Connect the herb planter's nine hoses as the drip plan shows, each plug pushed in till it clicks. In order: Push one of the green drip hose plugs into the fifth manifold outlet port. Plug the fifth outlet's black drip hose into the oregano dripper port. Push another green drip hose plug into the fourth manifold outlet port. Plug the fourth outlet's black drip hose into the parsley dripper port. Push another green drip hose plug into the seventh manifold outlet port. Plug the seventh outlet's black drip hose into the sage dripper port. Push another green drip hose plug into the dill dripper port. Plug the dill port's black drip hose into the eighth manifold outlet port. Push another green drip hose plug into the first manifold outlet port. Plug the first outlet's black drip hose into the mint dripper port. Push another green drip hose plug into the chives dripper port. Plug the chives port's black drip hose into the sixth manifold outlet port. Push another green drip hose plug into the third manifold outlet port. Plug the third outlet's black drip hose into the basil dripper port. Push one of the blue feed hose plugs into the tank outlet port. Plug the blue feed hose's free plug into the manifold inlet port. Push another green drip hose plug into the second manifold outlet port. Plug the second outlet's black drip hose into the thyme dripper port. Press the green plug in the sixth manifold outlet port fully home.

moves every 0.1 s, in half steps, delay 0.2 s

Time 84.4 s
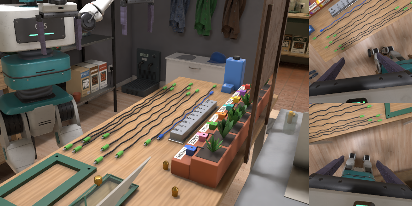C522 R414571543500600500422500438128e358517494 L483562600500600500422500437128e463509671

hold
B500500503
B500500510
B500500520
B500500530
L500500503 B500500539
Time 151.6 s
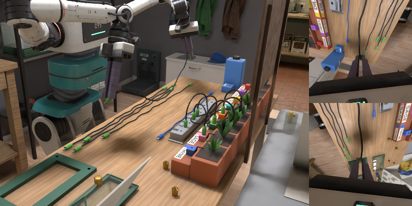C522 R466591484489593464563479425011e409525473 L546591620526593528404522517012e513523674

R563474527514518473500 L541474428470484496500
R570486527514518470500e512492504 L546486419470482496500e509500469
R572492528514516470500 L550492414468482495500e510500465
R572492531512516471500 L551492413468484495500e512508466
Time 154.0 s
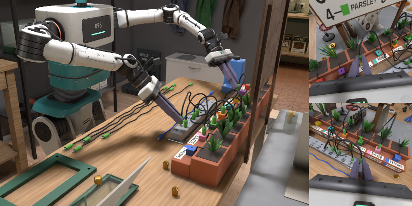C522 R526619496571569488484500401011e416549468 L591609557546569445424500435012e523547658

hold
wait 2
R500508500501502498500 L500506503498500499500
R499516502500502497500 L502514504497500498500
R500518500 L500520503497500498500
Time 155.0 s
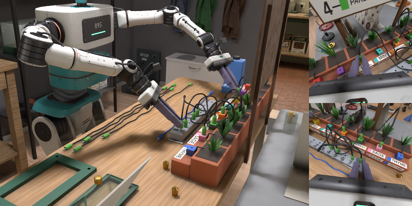C522 R526623496572569487483500401011e417552468 L591613558548568444424500435012e523549659

R497542500501500508500 L499544502506500505500
R497542500503500510500 L499542502
hold
hold
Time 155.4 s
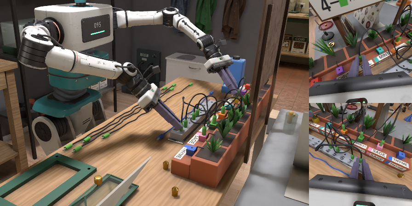C522 R526626496572568487483499401012e418554469 L591615558548568444424500435012e524551658

hold
R497516500502500504500e506494502 L499516502503500502500
R500504500502500501510 L500504500500500500510
R500502500500500500508 L500500500500500500509
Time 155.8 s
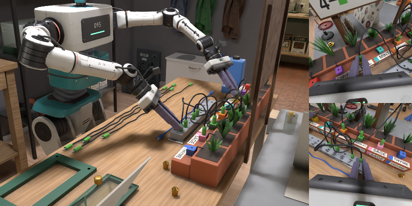C522 R526626496572568487483500402012e418554469 L591616558548568444424500435012e524552658

R500500500
hold
hold
hold
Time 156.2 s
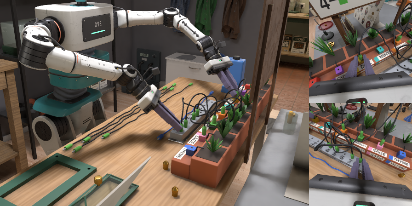C522 R526626496572568487483500402019e417553468 L591616558548567444424500435022e524551659

hold
R494494501 L496494505
R488486503 L491486511
R475472506 L484470520
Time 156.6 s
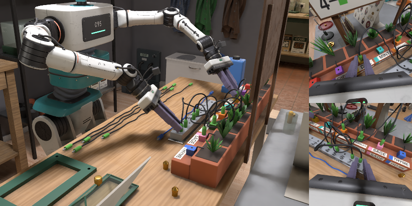C522 R526626496572568487483500402020e417553468 L591616558548568444424500435021e524550659

R464458507 L478458528
R455446508 L473448535
R453442508500500503500 L467444538502502501500e484464546
R455436508498498506500e460464499 L468440534506504502500e482462542
